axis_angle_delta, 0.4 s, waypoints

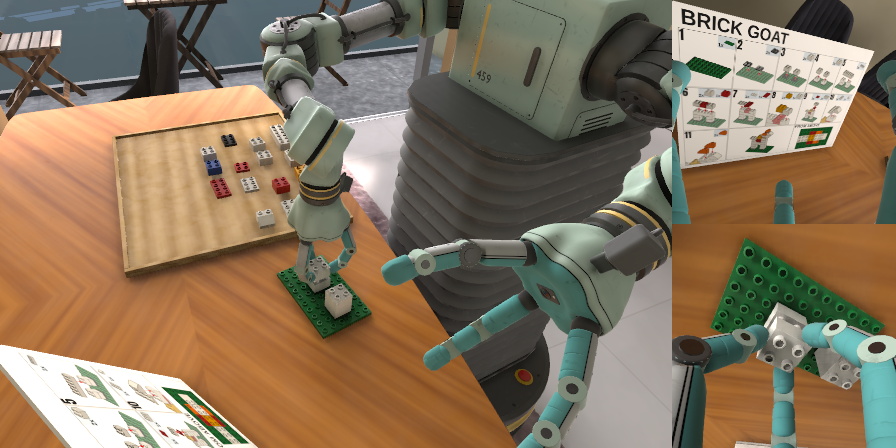R 478 52 800, 0 0 -100, -9 100 0, 31, tips 0 -22 146, 21 12 146, -21 12 146. L 539 399 1049, 92 -2 -39, 30 -57 76, 142, tips 0 82 147, 71 -41 147, -71 -41 147. Base. Camera 718 524 1345, -38 -66 -65, -88 47 4

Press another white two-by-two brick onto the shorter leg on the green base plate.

right position: -0.1 0.0 -0.6; rotation: 0.03 1.00 0.01 0.1; gripper: 1.6; thumb: 0.0 1.2 -0.5; index: -1.7 -0.8 -0.8; middle: 1.7 -0.9 -0.8
left position: 0.0 0.0 0.0
base: 0.0 0.0 0.0
